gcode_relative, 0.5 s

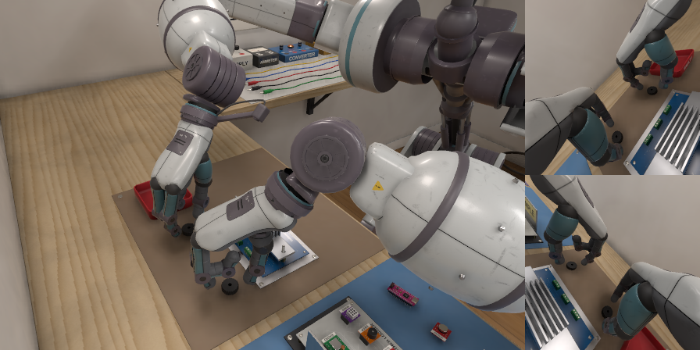R 719 -185 886, 3 0 -100, 98 19 3, 22, tips 22 28 154, 23 87 155, 8 55 93. L 751 -34 886, 3 -1 -100, -80 60 -3, 23, tips 22 -28 153, 22 -88 155, 9 -55 92. Camera 985 247 1322, -60 -56 -57, -69 72 2

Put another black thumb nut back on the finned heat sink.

T1 G91 G1 X-0.2 Y0.4 Z-12.0 A0.0 B0.0 C0.0 S22.3
T2 G91 G1 X-0.7 Y-0.3 Z-12.2 A0.0 B0.0 C0.2 S23.6
